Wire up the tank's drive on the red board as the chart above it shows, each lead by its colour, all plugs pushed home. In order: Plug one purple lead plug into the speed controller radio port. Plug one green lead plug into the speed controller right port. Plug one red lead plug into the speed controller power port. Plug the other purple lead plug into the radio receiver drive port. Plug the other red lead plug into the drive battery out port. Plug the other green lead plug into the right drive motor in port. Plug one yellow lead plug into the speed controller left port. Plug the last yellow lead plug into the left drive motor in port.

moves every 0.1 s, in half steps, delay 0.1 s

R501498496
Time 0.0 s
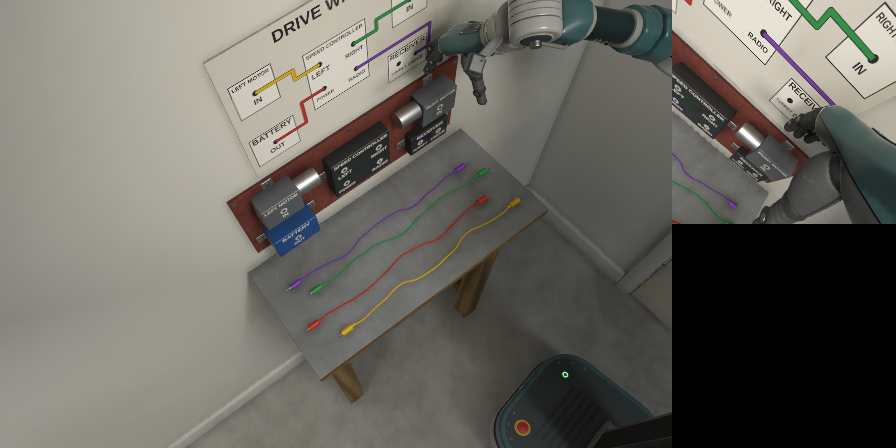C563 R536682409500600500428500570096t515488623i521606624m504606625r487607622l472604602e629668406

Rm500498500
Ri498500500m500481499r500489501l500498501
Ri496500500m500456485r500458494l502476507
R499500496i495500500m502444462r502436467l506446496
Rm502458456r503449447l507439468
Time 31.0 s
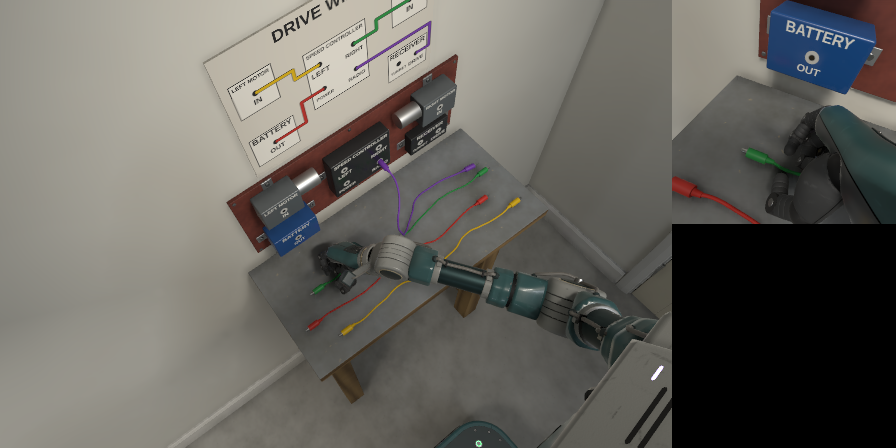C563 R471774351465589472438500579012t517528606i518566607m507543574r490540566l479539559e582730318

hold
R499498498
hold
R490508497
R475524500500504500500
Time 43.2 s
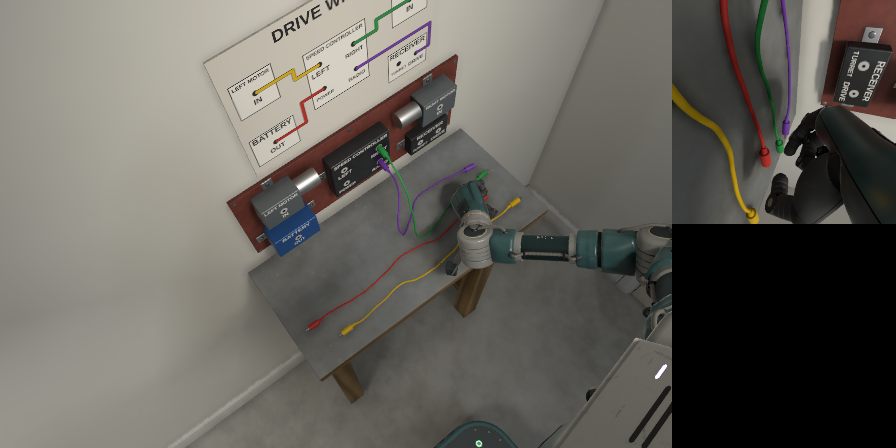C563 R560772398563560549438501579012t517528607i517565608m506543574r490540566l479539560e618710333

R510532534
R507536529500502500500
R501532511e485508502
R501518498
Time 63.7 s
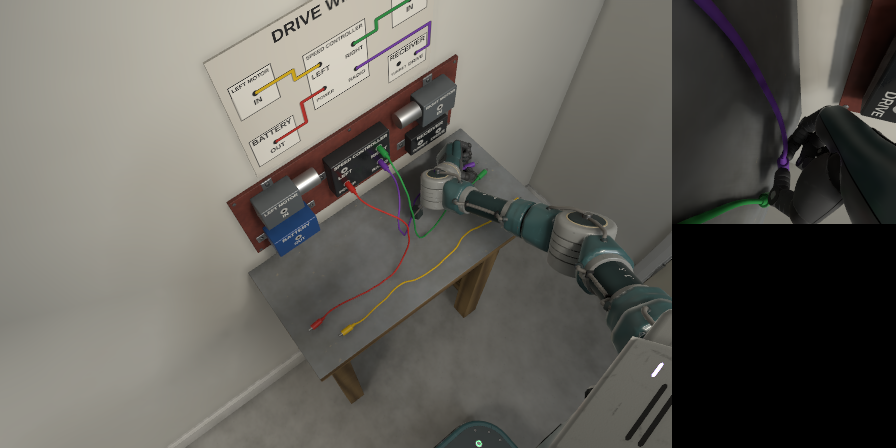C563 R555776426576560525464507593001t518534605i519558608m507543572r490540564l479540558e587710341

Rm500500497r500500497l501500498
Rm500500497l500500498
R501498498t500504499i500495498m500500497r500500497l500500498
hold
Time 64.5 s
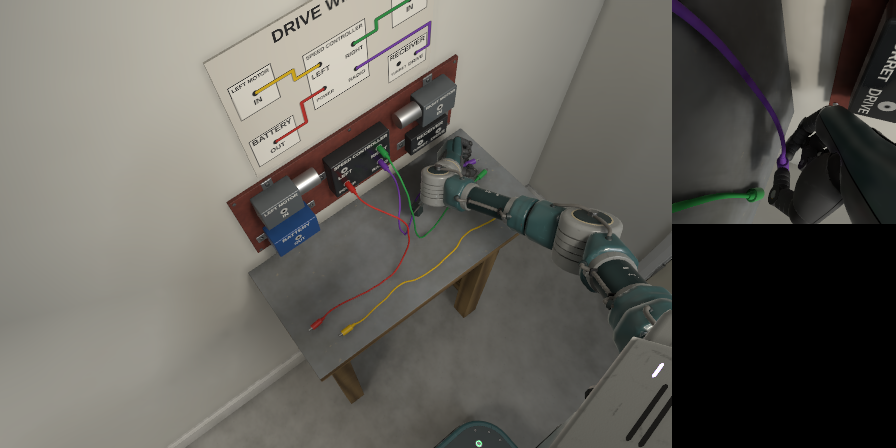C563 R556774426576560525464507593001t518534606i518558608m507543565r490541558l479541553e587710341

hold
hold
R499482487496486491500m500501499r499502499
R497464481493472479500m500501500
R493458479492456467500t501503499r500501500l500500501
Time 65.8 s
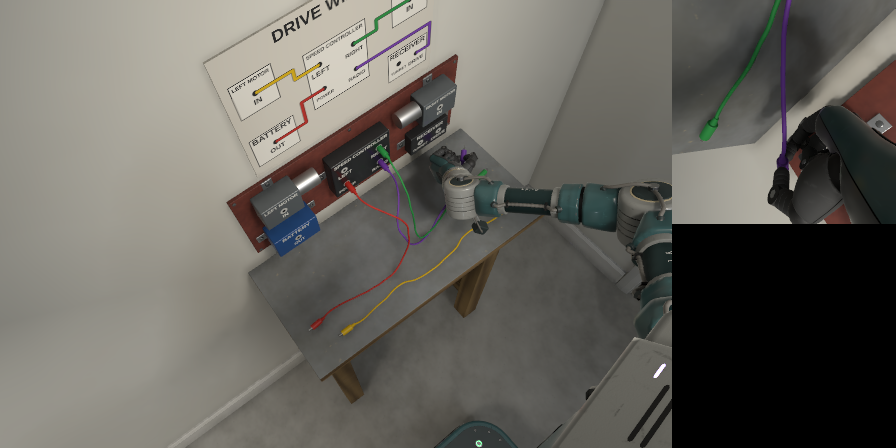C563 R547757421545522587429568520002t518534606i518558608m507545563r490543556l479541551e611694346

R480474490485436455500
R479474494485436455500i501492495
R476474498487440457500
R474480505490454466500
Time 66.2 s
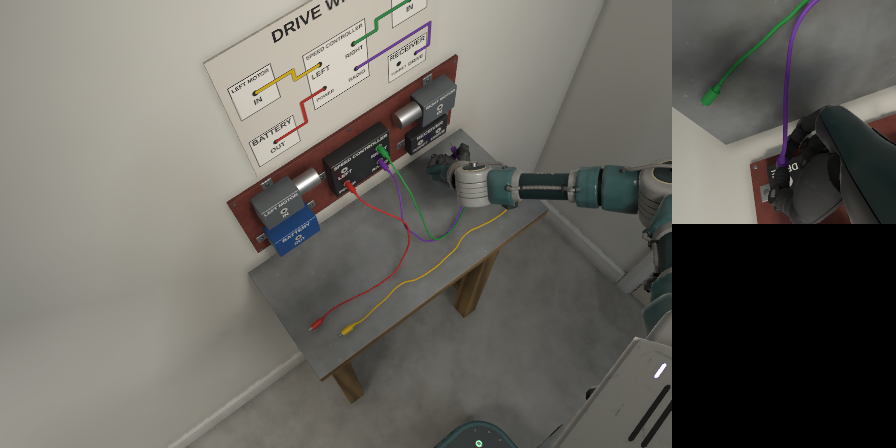C563 R542751421508522597455588484002t518535606i519558609m507545562r490543556l479541551e614685349

R473486509494470478500
R482492505497486489500t500506497
R494496500t500503498i501495497
Rt500502499m500500501l500500501
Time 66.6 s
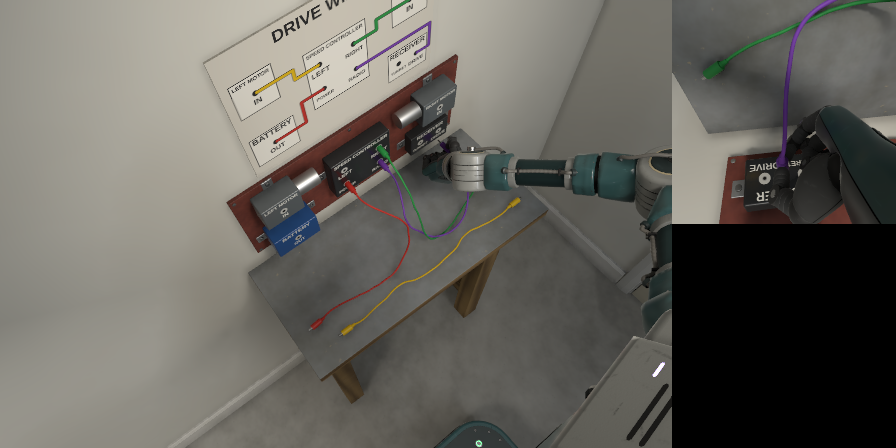C563 R537750423497525597468591476002t518534606i519558608m507545562r490543556l479541551e612682351

Ri500496498m500499502r500500501
hold
R503502503t500503499
R510508515498500499500
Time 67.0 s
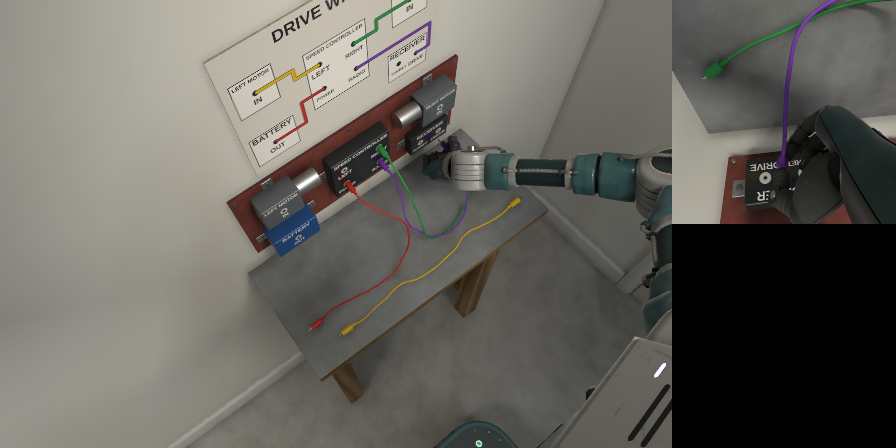C563 R538750423497525597467591476002t518534606i518557608m507544564r490543557l478541552e612682351

R514514526
R508512531499502498500
R500508529499502498500
R490502522
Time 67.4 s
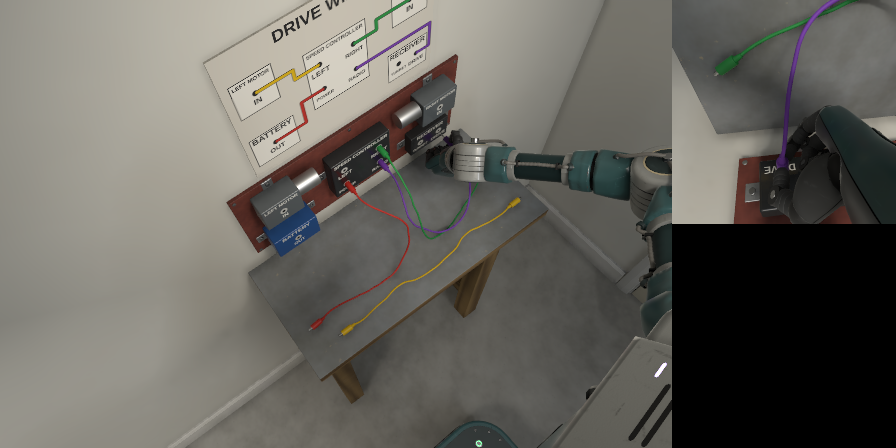C563 R539753430499526597468591475002t518534606i518557608m507544564r490543557l478541552e609683352

R490500514
R492498508
R495496505
Ri501496498m500500501l500500501
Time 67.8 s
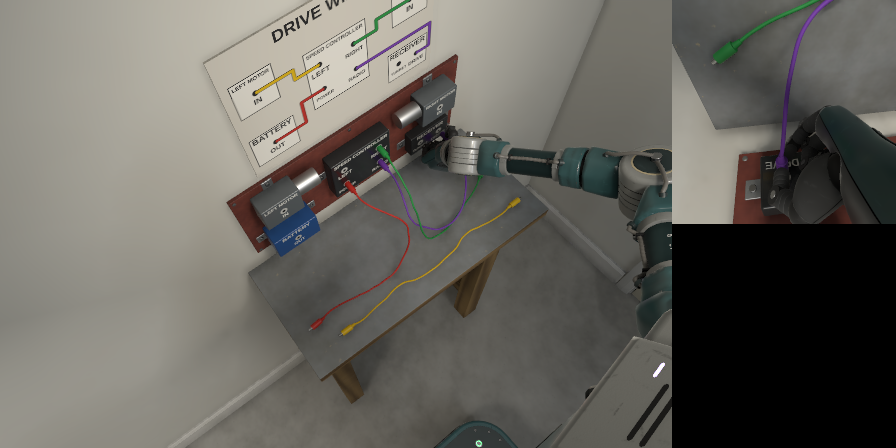C563 R538753432499526596468591475002t518534606i518557608m507544564r490543557l478541552e606684352

Rt500504498i501495497m500501500
R496498499t500505498m500501499r499500499l500500499
Rt500506498i501494497
Rt501511495i502490494l501500500
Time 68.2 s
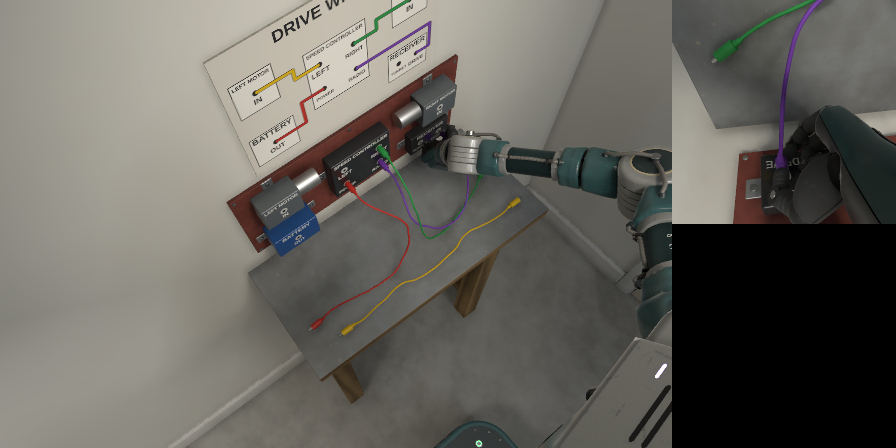C563 R538753433499526596468591475002t518534606i518557608m507545564r490543557l478541552e606684352

R497498497500502500500t502518490i504483489m500499501r500500501
R494498498500504500500t503522487i505480486m500499500r501500500l501500500
R493496502m500500499
R491496504r500500499l500500499
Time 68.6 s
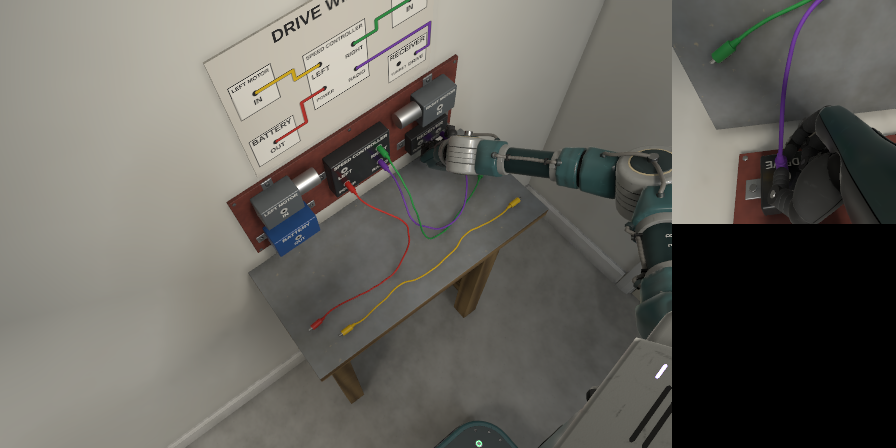C563 R537753433501527596468591475002t519534606i518557608m507544564r490543557l479541552e605684352

R490496508t502522486
R493498504t501513493i503488493
R498498499t499501499i500499499m500500501
R504498493t500499500i500501500
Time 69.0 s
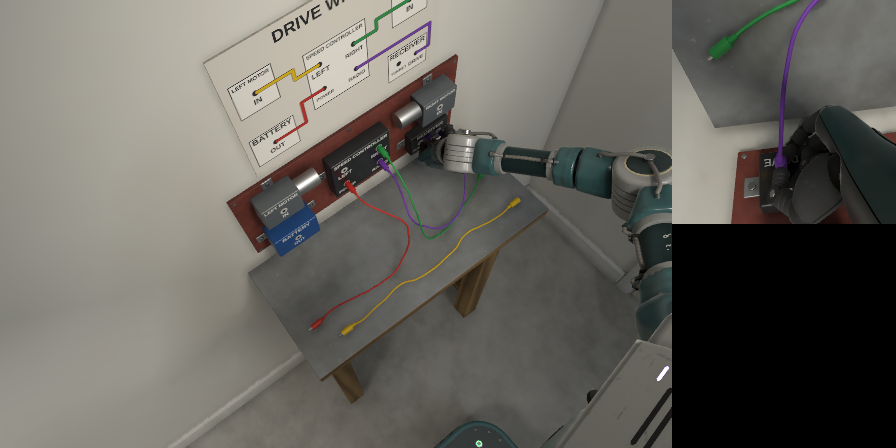C563 R537753433501526596468591475002t519534607i518557608m507545563r490543556l478541551e604684353

R510498484t500498500i500502500
R514498477t500497501i500503500
R517496474t500496501i500503500
R514498479t499495500i499507500m500499503r500500502l500500502
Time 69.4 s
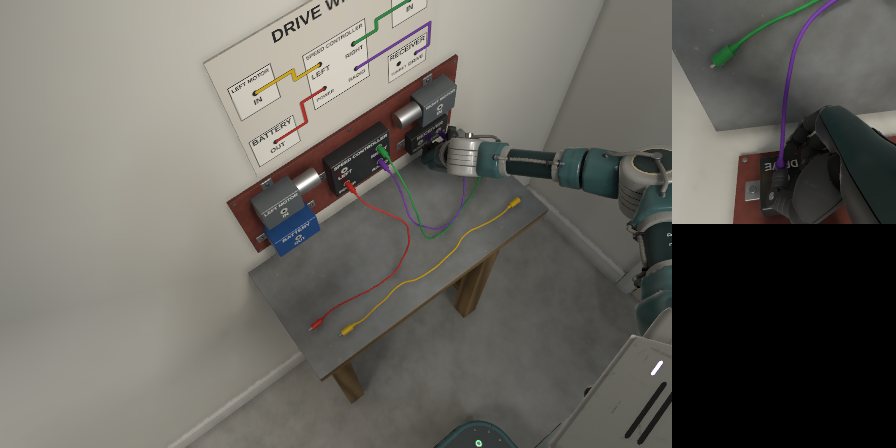C563 R539753430500526596468591475007t519531607i518560608m507545564r490543556l478541551e608683352

R506500487t499497499m500499506r500498506l500499503
Rt499499499i499504500m500499507l501498506
R499498498m499500506r500499503
Rm499500504r500500502l500500503
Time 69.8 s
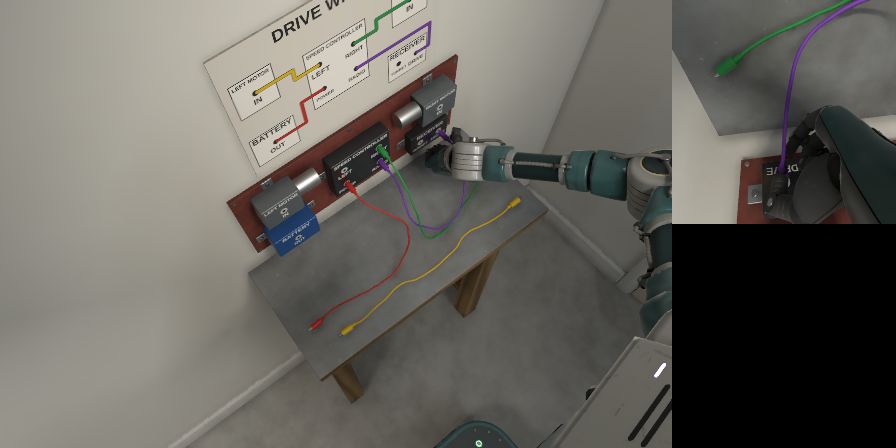C563 R540753429500526596468591475012t518528606i517566608m507544570r490541562l478540556e609683351

R500496500t500505500i501495500m500500503r500500504l500500503
R498498501m500500502
R497500503i501495500
Rt500502500i500495500
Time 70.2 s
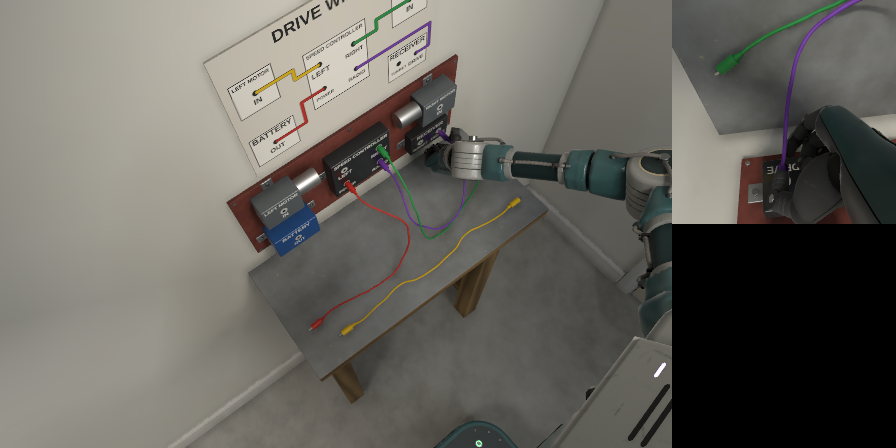C563 R540753430501526596468591475005t518532606i518561608m506543574r490541566l478539559e609684352

R499498498i500495500
Rt500502500i500495500
Rt500503500i501494500
R499498498t500503500i501494499
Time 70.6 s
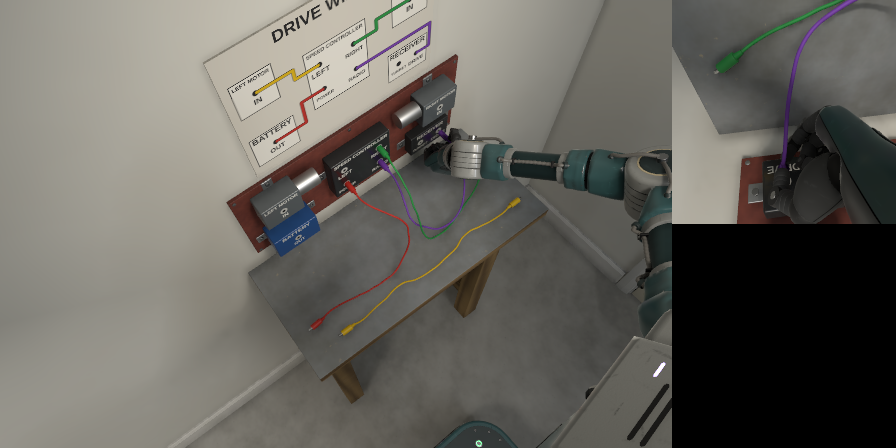C563 R540753430501526596468591475000t518535606i519556609m506543574r490541566l478539559e608684352

R496498499t500503500
R493496502t500499500i500499499
R493496504t500503498i501495497m500500499r500500499l501500499
R490496508t501508495i502490494m500500497r500500497l501500497
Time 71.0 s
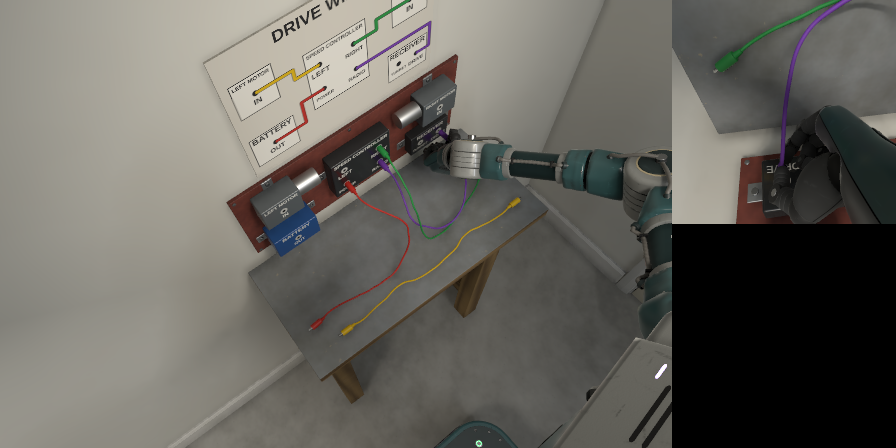C563 R539753430501526596468591475000t518535606i519554608m506543574r490541566l479539559e608684352

R489496510t501512493i503487492
R489496511m500500497r500500497
R488496513m500500497r500500497l500500498
R488494515m500500497l500500498
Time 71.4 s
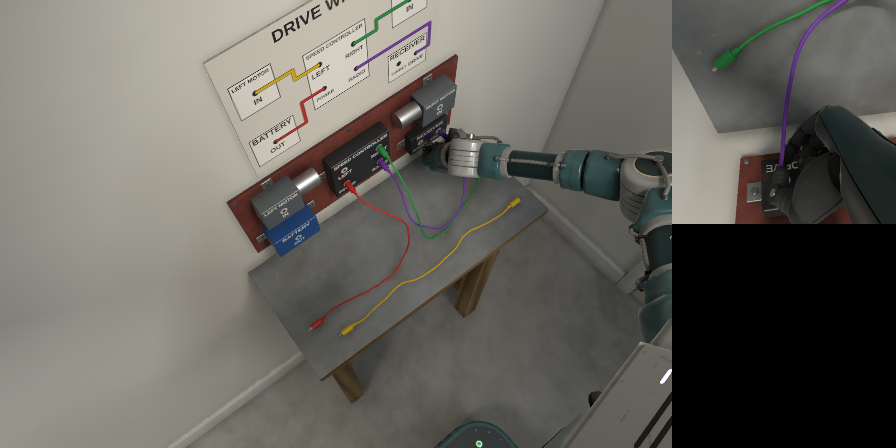C563 R539753431501527596468591475000t519535606i519553607m506544570r490541562l479539556e606684352

R488496515m500500497r500500497l500501498
Rm500500497r500500497l501501498
hold
Rm500500497r500501497l500501498
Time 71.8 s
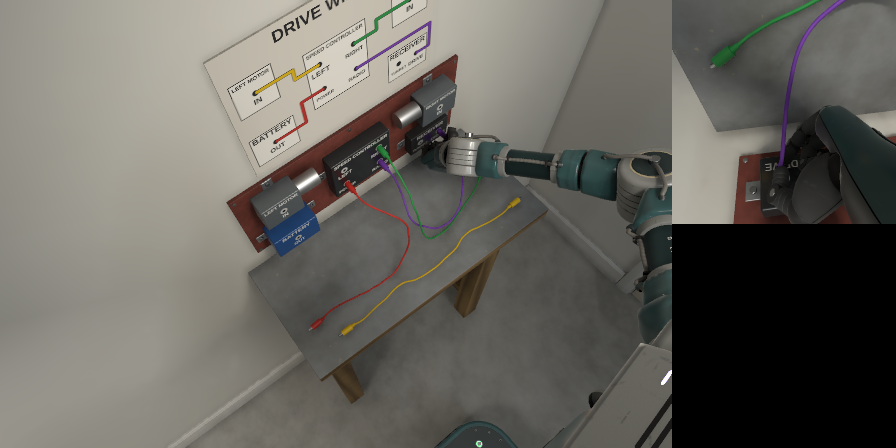C563 R538753431501527596468591475000t519535606i519553607m506544565r490541558l479541553e605684352

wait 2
R495496505m500501498r499501499l500501499
R500498500
R501498496
Rt500513494i503488493r500501499
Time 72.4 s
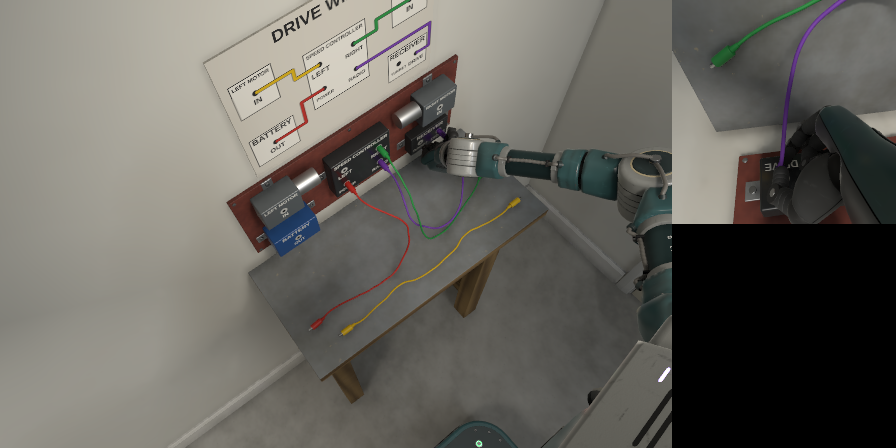C563 R538753431500526596468591475000t519535606i519553607m506545563r490542556l478542551e606684352

Rt499508496i501494496m500500502r500500501l501499501
R498496499t499500500i500505499m500500504r500499504l501499503
Rt498494501i498512500m500498508r500499506l501498504
R497498497t498492502i498513500m500499509r500499505l501498506
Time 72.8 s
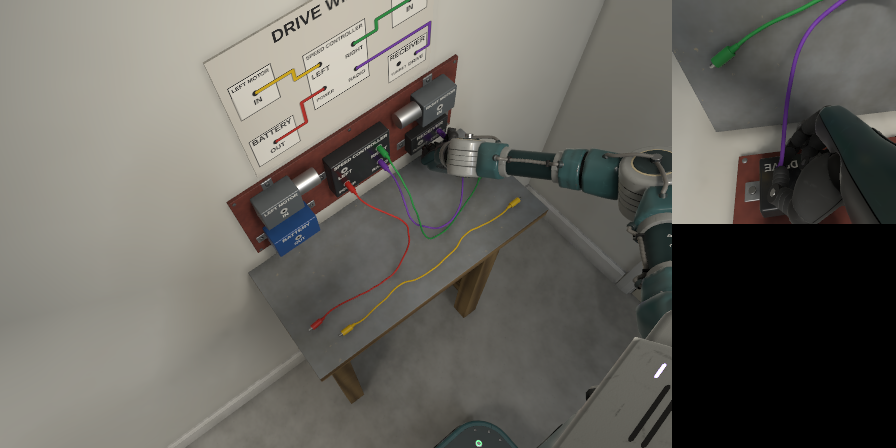C563 R538753431501526596468591475000t519536605i519555607m506544566r490541559l479541553e606684352

R493494488t498491503
R490488475t498493501i500503500r500500502l500499504
R498486446t500499499m500500502r500500502l500500502
R506484415r500500502
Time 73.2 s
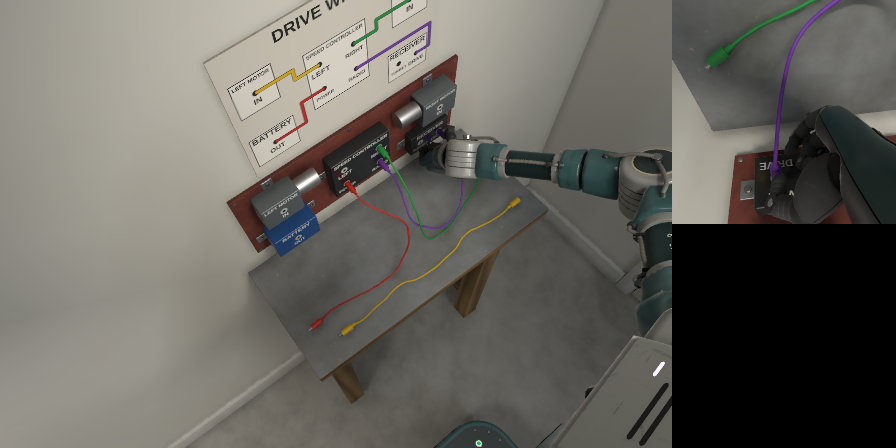C563 R537752428500526596468591475014t517526607i517566607m506543573r490541563l479539559e609683352

R501478388t500502499r500500502e542484491
R488476377498502501500e524490494
R471476376492512506500r500499501
R458478379484524514500
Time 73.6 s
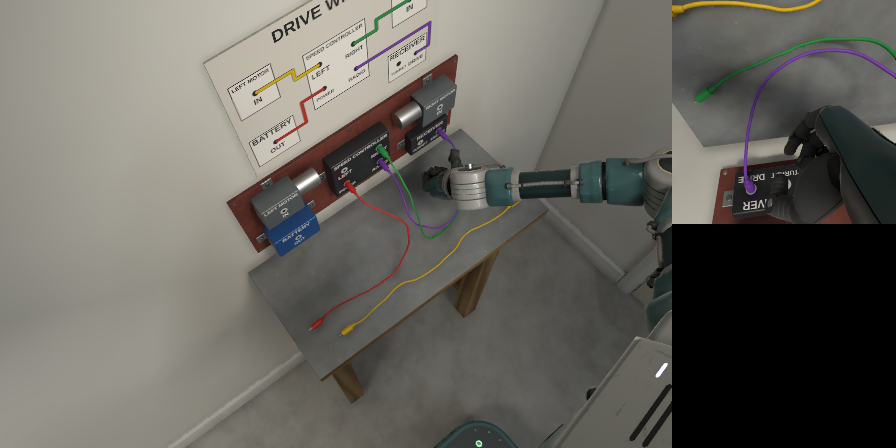C563 R536748404501528596466591474012t517528606i518566607m506543575r490541565l479539560e615682350

R445478382475536524500
R438480386467548530500
R434482393462554535500
R430486400459556537500
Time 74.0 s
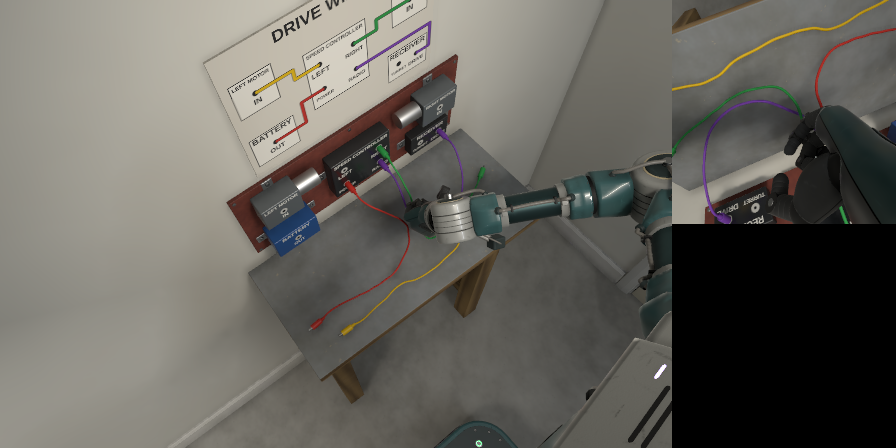C563 R525744380520549585442576470012t517528606i518566607m506543575r490540566l479539560e606687351

R431490409459558537500
R431494417459558539500e454530496
R432500424459558539500
R430502429460558539500
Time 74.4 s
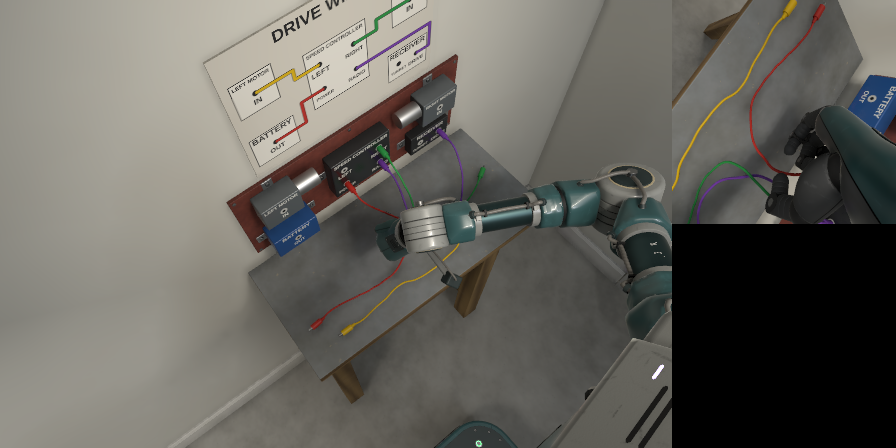C563 R511743360533578553414548482012t517528606i518566607m506543575r490540566l479539560e595695350

R431508434460558539500
R430512436460556539500
R429520440460556539500
R428528445460556539500
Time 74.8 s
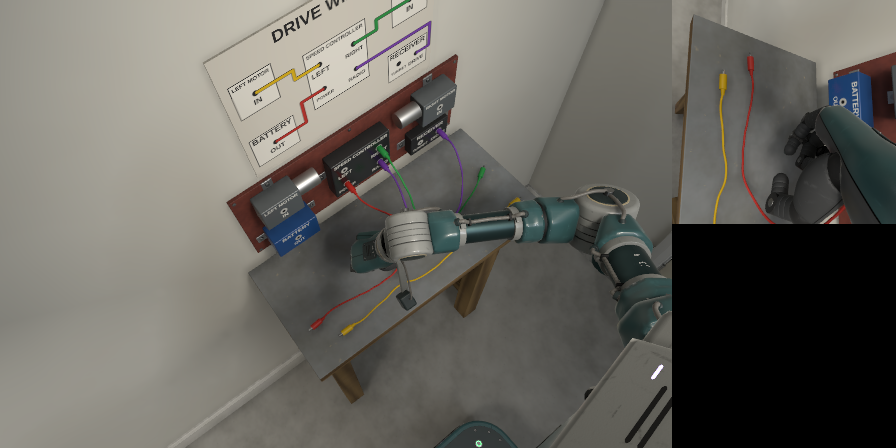C563 R496746344522597514403520512012t517528606i518566607m506543575r490540566l479539560e590706344

R428540452459556539500
R428552458460556539500
R431572471461556537500
R436588483463552536500
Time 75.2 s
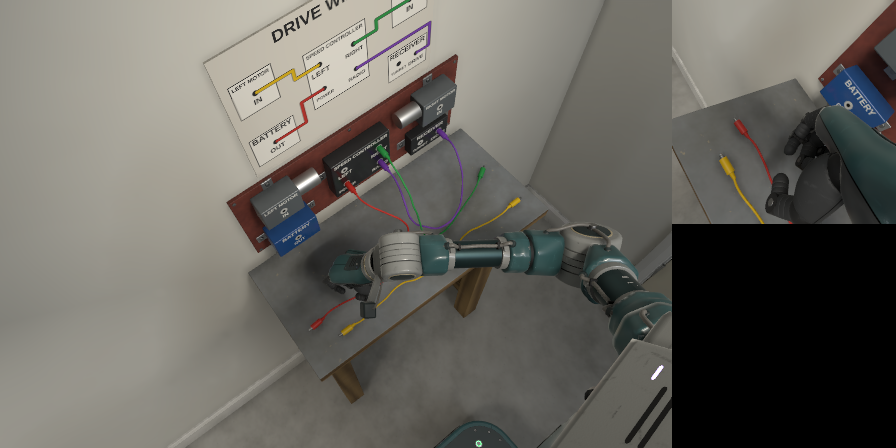C563 R479756333493598480412503548012t517528606i518566607m506543575r490540566l479539560e587721331

R455586496474540528500e494552436
R474570503485528519500e497532458
R490538506493514511500e497516479
R498514501
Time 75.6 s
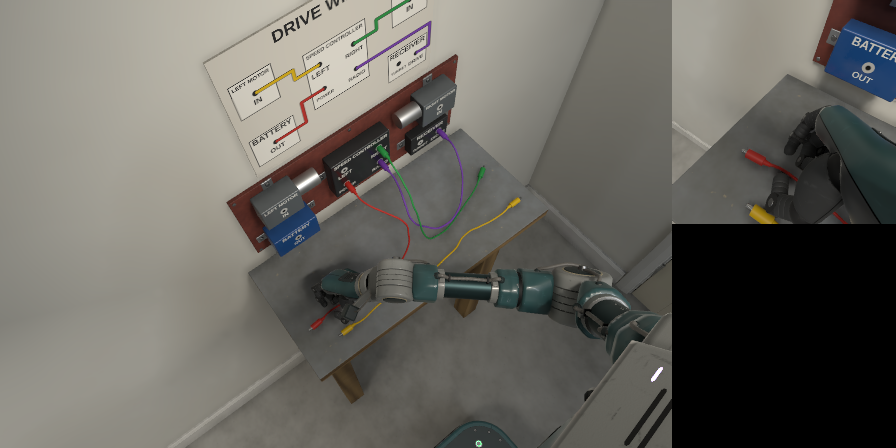C563 R470771332470590467427501569012t517528606i518566607m506543575r490540566l479539560e586728322

hold
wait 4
R499500498
hold
hold
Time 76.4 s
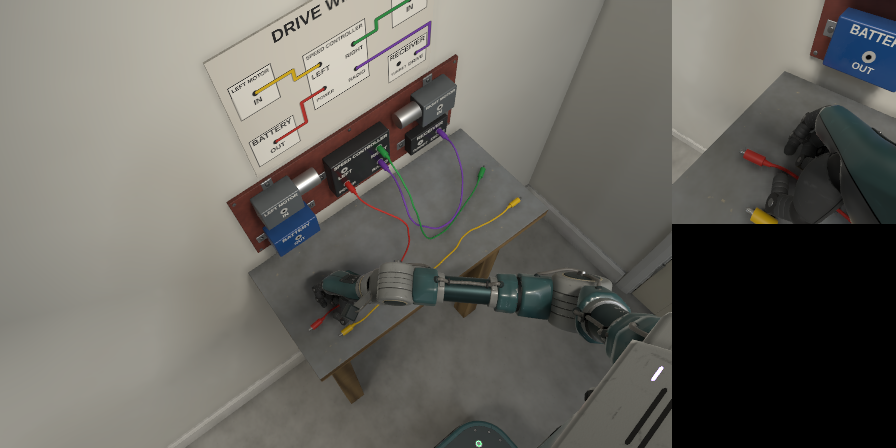C563 R470773333468589467428500570012t517528606i518566607m506543575r490540566l479539560e586729321

R501500498
hold
R493510496500506500500
R476528489500514500500
R472540488500514500500
R482538491
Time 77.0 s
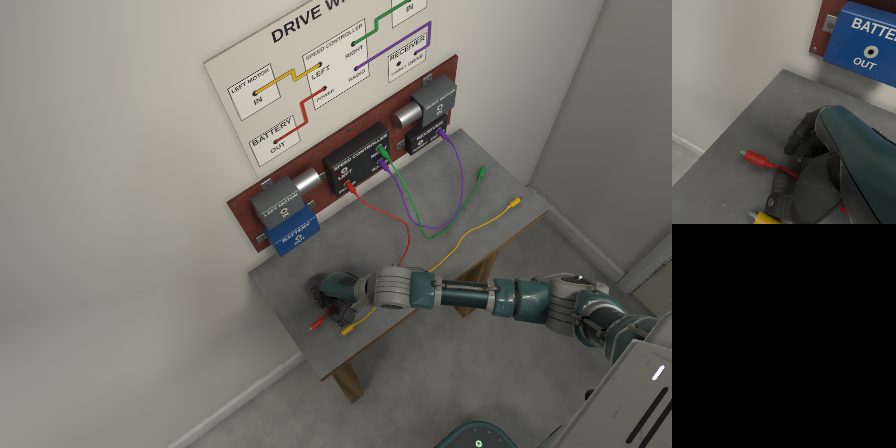C563 R466777332466589469433500574012t517528606i518566607m506543575r490540566l479539560e582732316

R495528497
hold
hold
hold
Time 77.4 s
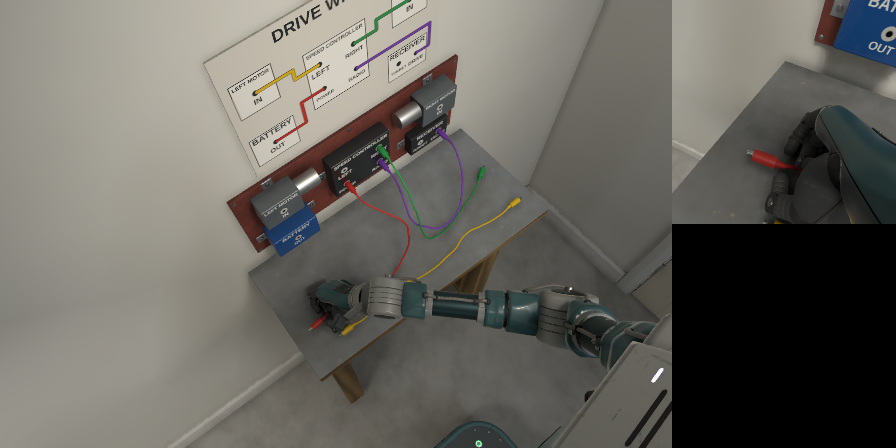C563 R465781331465589469434500575011t518528606i518566607m506543575r490540566l479539560e581732315

R501502498t500502501i500498501
R501500498t500504501i500496501
Ri500495500
R501504498t499504500i500495500
Ri500495500
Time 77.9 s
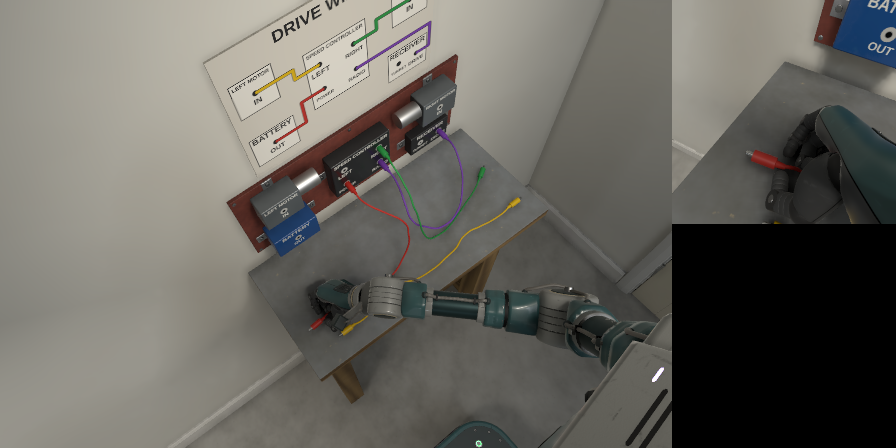C563 R465781332465589470434500575006t518531607i518562608m506543575r490540566l479539560e580732315

R501504496501500498500t499502500i500495500
Rt500502500i501495500
Rt500503500i501495500
Ri501495500
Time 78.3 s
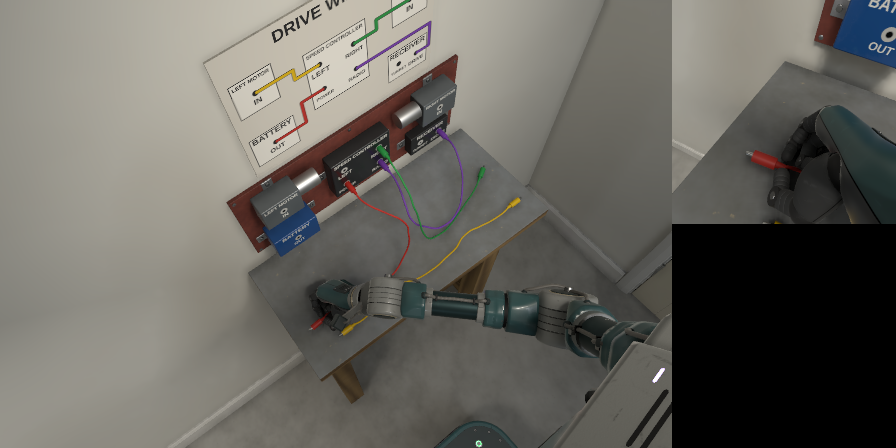C563 R465781332466589470434500575000t518534606i519556608m506543575r490540566l479539560e580732315

R502502499t499503500i500496500
R503494497t499500500i500499500
R501486496t500503498i501496498m500500498r500501499l500500499
R501476498t500507496i501493495m500500497r500500497l500500497
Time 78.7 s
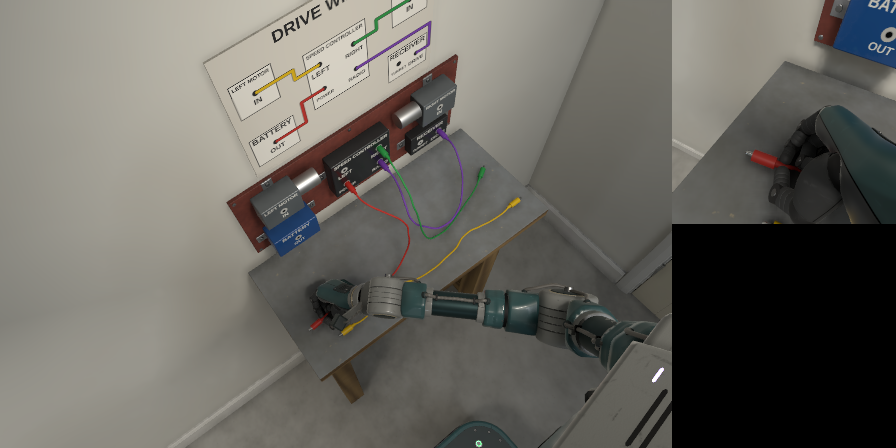C563 R465780331466589470434501575000t518535607i519553608m506543575r490540566l479539560e581732315

R501470498t500505498i500495497m500500497l501500497
R501480498t500503498i500497498m500500497r500500497
R499492498t500503499m500500497r500500497l501500498
R499498498m500500497l500500498
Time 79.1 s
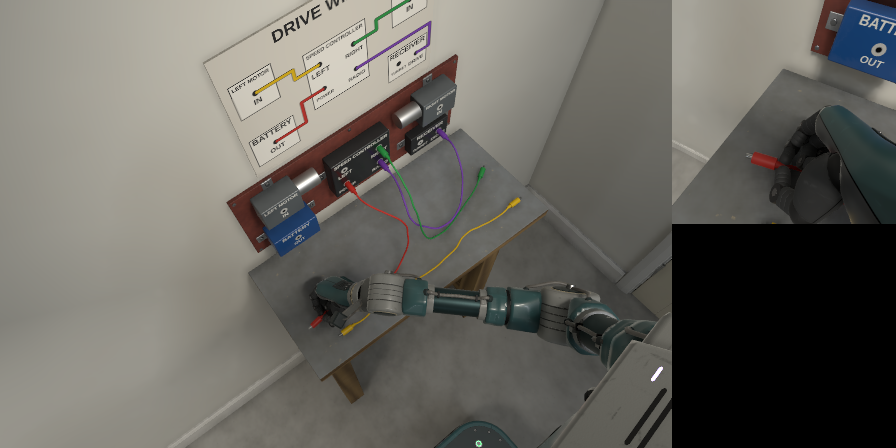C563 R465776332466589470434500575000t518536606i519552608m507543571r490540563l479539557e581732316

Rm500500497r500500497l500500498
R499496498500502500500
R502482501491510502500i501496498m500500497r500501498l500501498
R505466505482522504500
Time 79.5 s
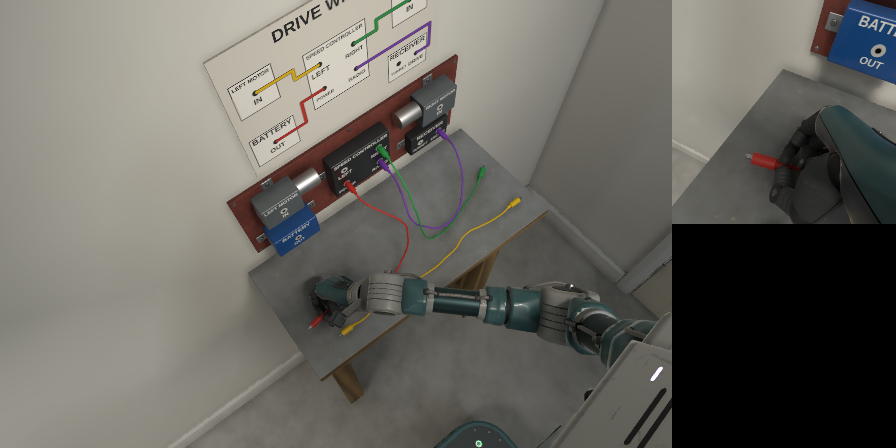C563 R465775332466589469435501576000t518536606i519552608m507543567r490540560l479539554e581732316

R507460512470538504500
R506464516460552504500m500501499r500502499e490512475
R505470518455558505500e483512471
R505472518455560505500t500505498l500501499e481512472
